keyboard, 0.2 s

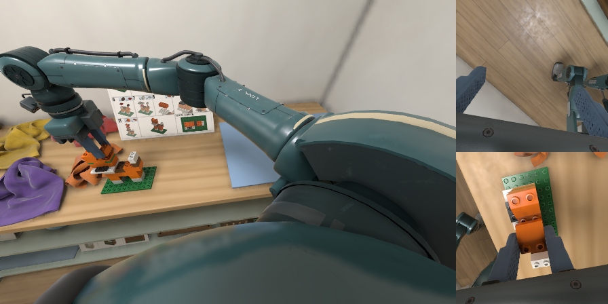R -357 304 304, 0 100 0, -13 0 99, 31. L -550 237 -185, 0 100 0, 72 0 69, 110. Base. Head -44 46. Camera 463, 0 72 69, 100 0 0

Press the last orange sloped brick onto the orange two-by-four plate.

R> f3 x31
